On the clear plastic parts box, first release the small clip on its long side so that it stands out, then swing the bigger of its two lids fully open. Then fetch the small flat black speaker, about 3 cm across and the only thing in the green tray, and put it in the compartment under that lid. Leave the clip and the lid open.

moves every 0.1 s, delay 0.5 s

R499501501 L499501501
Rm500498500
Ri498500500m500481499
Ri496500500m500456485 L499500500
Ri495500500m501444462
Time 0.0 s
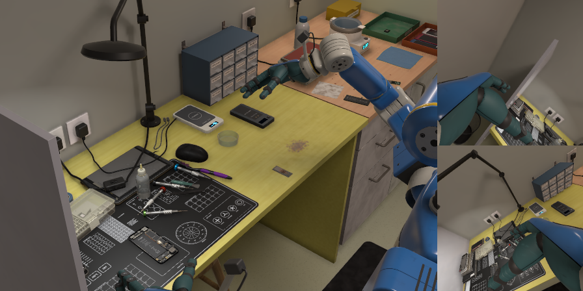C537 R523687556423541451467540585096t515488623i521606624m504606625e623715582 L475686410479530593597496523096t515512623i521394624m504394625e537747345

Rm502457456
Ri498500500m502481467
Rm501495486
Rm501498493
Rt500501500i499499500m500500495 Lt500499500i500501500m500501500
R498502498501499500500t500511501i499489501 L498502502499500500500t500489501i500512501m500512500
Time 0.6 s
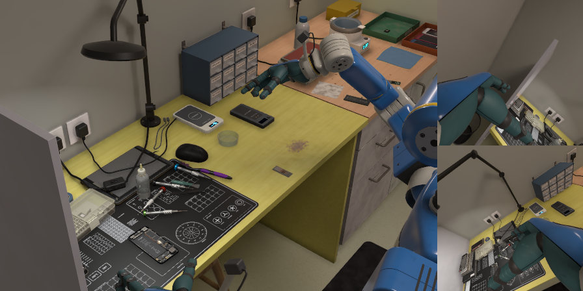C537 R523687556423541451467540585077t515488623i517605624m505554601e624715582 L475686410479530593597496523096t515512623i521394624m504394625e537747345

R496503496504498500500t500514501 L498504505498501502500i500513501
R494507492508496500500t500514499i500485496 L497507508496502503500t500485501i500513501m500512500
R491511488512495501500t500512493i500487489 L497509511495502504500t500487500i500512500m500512500
R490514484515493501500t500513486i501486483 L496510513494503505500t500487500i500511500m500512500
R489515482516492501500t501513491i500493497 L496512515493503506500t500495500i500510500m500512500
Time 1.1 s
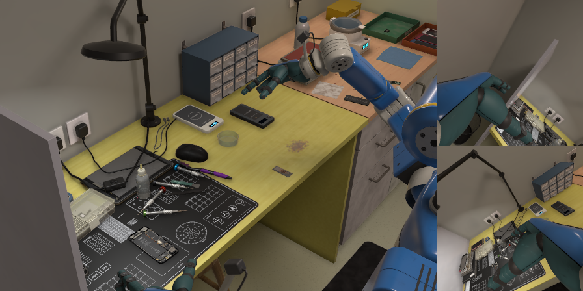C537 R523687556423541451467540585070t515489623i515604624m506543575e624715582 L475686410479530593597496523096t515511623i521396625m504394625e537747345

R488515482517492501500t500515496i501488498m500500498 L495514517492504506500t500495500i500504500m500505500
R488515482517492501500t500502494i500499496m500499500 L495516519491504507500t500496500i500503500m500504500
R488516482517492501500t500505496i501494495m500500499 L495516520491504508500
R488516481517492501500t501512494i502489495m500500497 L496516520491504508500t500498500i500503500
R488516481517492501500t500497501i500502500m500500501 L495515519491504507500t500491499i500507499m500504499
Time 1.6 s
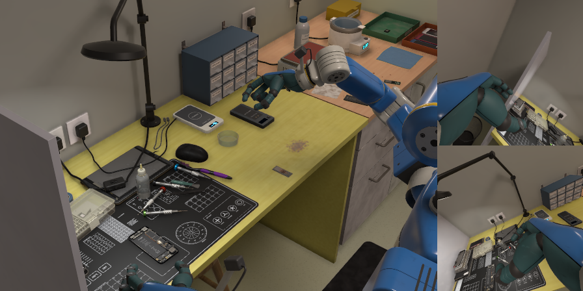C537 R520692550427549453459523588035t516512615i516580612m506544574e622715582 L474691415480536591598505519059t515491624i521417626m504415625e537747346

R488516482517492501500t500493498i499507498 L495515519491504507500t500499500i500499500m500501500
R489516481517492501500 L495516520490504508500i500498500
R489516481516492501500 L495516520490505508500m500498500
R489516481517492501500 L495516520491505507500t500502500
R488516482517492501500 L495516519491504507500m500499500
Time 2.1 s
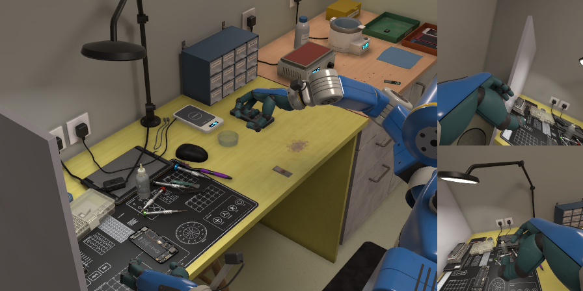C537 R514700540432562460446495584016t516525609i517568609m506544572e618716582 L472699424481548586597520510050t515486624i521422626m504421625e537749347

R488516482517492500500 L496515519491504508500
R488517481517492500500 L496515520491504508500
R489517481517492501500 L496515520491504508500
R489516481517492501500 L495516520491504507500
R489516481517492501500e485502496 L496516520491504507500
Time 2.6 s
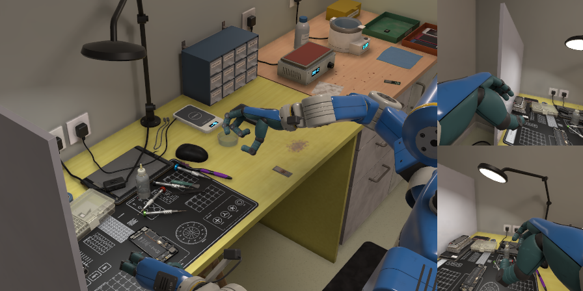C537 R509709531436571472435469570030t516516607i516578608m506543574e611717581 L470707434480559578594534498049t515485624i521421625m504421625e535749348

R489517481517492501500e484501495 L496516520491504507500
R489517481517492501500 L496516520491504508500
R489517481516492501500 L495516520490504508500
R489517482516492501500 L496516520490504508500
R489517481517492501500 L496516520491505508500
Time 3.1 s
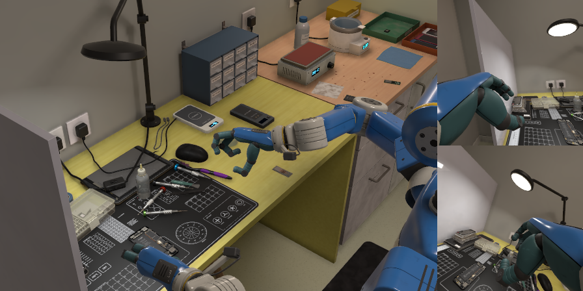C537 R503717521438577486427450547031t516516607i516578608m506543574e602720579 L468715443477568569588545485049t515485624i521421625m504420625e533748351

R489517481517492500500 L496516520491505507500
R489517481517492500500 L496516520491504507500
R489518482517491501500 L496516520491504507500
R489517481517491501500e485499493 L496516520491504507500
R490517481517492501500e483498491 L496516519491504508500
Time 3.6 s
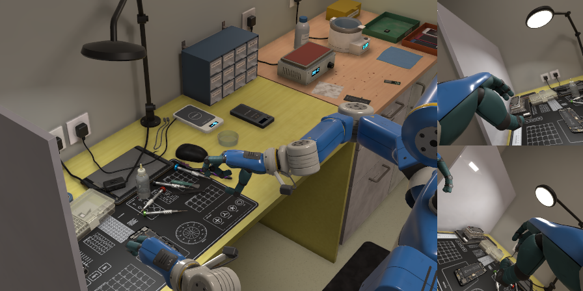C537 R498726511437578501424438519031t516516607i516578608m506543574e594722575 L466724453471576559579553470049t515485624i521421625m504420625e528747354

R490517481517492501500 L497515518492504507500
R490517482516492501500 L497513516493504506500
R490516483515493500500 L497512515493503505500
R492514487512494500500 L497510512494502504500
R494510491509496500500 L498507509496502503500
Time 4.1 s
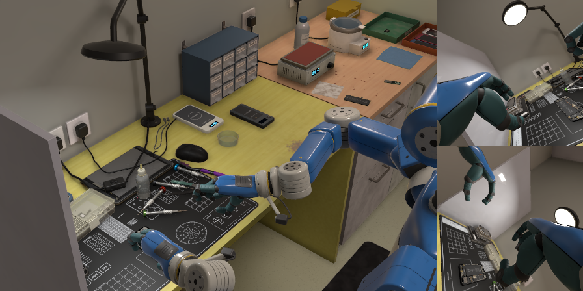C537 R492734502435574516424436487031t516516607i516578608m506543574e585723571 L464732463465580548569557455049t515485624i521421625m504420625e524747360

R497506496505497500500 L499505506498501502500
R499502498
R499501501500500500500
R499500501
hold
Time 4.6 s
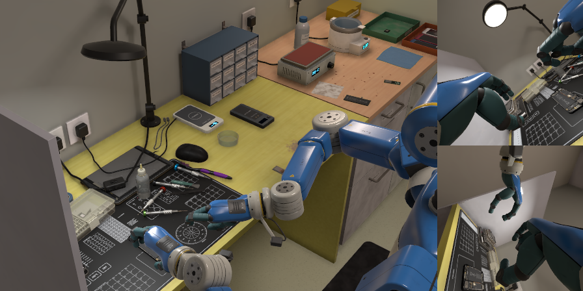C537 R488742493431568526428442462031t516516607i516578608m506543574e577723566 L462738469459582540561557445049t515485624i521421625m504420625e521747365

hold
hold
R499501501 L499501501
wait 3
B504499500
B513495500
L498501502 B527490499
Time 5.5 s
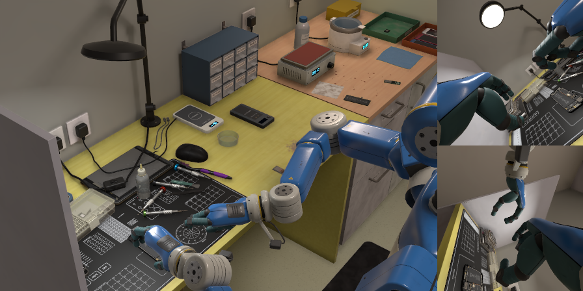C537 R487743493431567527429443459031t516516607i516578608m506543574e576723565 L462739470459582540560557444049t515485624i521421625m504420625e521747366

B539485498
B549481498
L498502504499500500500 B556479498
B558478498
B557478498
B552480498
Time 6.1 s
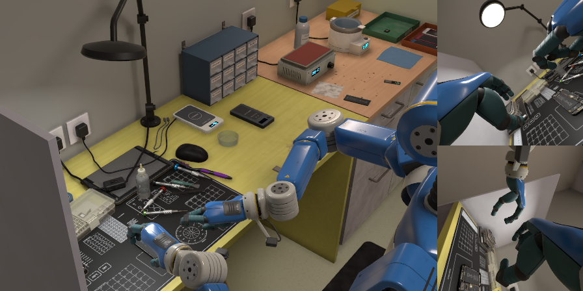C537 R484742495431567528429443459031t516516607i516578608m506543574e572723569 L458738473458582540559558444049t515485624i521421625m504420625e516748370

B546484499
L502500500 B535488499
B522492499
L504498499
hold
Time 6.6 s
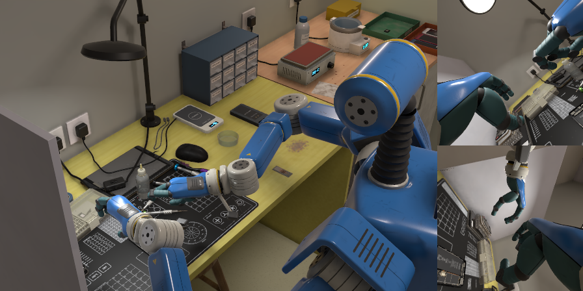C537 R462743519431567528428443460031t516516607i516578608m506543574e551723591 L436739497459582540559557443049t515485624i521421625m504420625e494747392

hold
hold
hold
hold
hold
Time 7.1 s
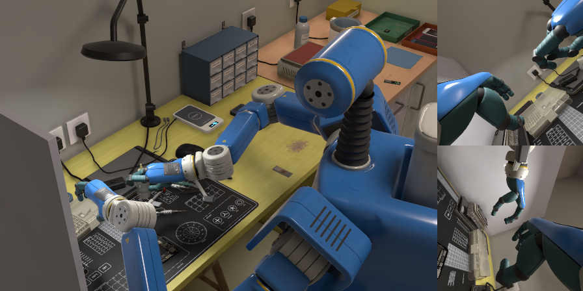C537 R449743532432568528428443460031t516516607i516578608m506543574e539723603 L423740510459582540559557443049t515485624i521421625m504420625e481747404

hold
hold
hold
R498503500502499499500 L498502503499500499500
R496505499504498499500 L496503505497500497500
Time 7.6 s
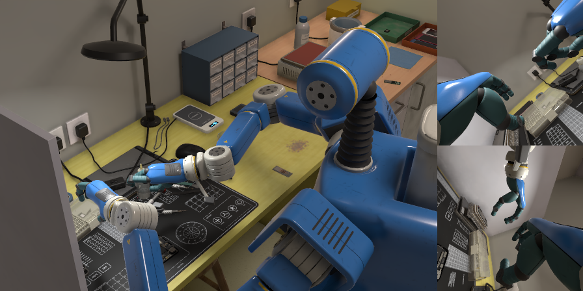C537 R450743531432567528428443460031t516516607i516578608m506543574e540723602 L424739509459582540559557443049t515485624i521421625m504420625e482747404

R492509497507496497500 L492505507494501495500
R488513495509494496500 L488508510492501493500
R484516493512493495500 L483511513490501491500
R482518492514492494500 L481512516489501489500
R481519492515491493500 L480513517488501488500
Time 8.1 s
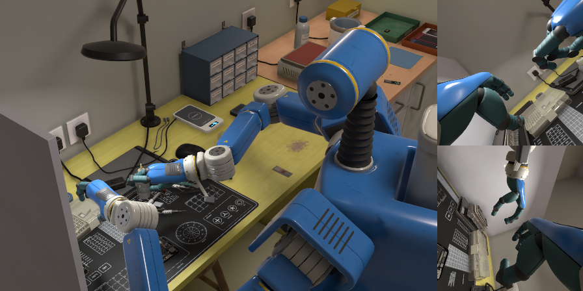C537 R450743531432567529428444459031t516516607i516578608m506543574e540723602 L424739509459582540559557443049t515485624i521421625m504420625e481747404

R481520492515491493500 L479513517488501488500
R481520491515491493500e478484482 L479513517487501488500
R481520491515491494500e478482481 L480513517487501488500
R482520493515491494500 L481514516489501489500
R482521494514492494500 L483516515491501491500
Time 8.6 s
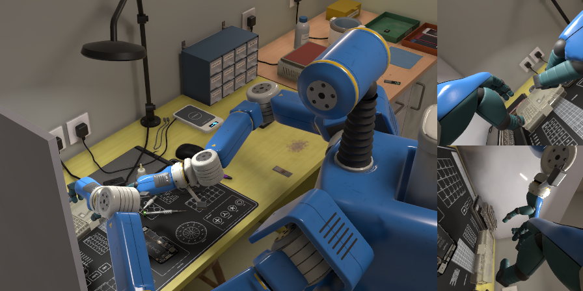C537 R443750528433566534429459443031t516516607i516578608m506543574e534719599 L417744514472592527565539435049t515485624i521421625m504420625e473740413

R482520498511494495500 L486518512493501494500
R482520501508495496500 L488518510495500496500
R484519505505497498500 L491517507497500498500
R487517507502498499500 L494515505
R491513506 L497511503
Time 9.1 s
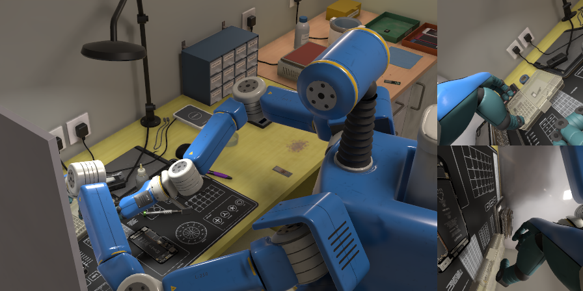C537 R432760524435564542437486424031t516516607i516578608m506543574e523711590 L407752522494600506569508428049t515485624i521421625m504420625e464730433

R494508505500500500500 L498507502
L500504501
L501501501
hold
hold
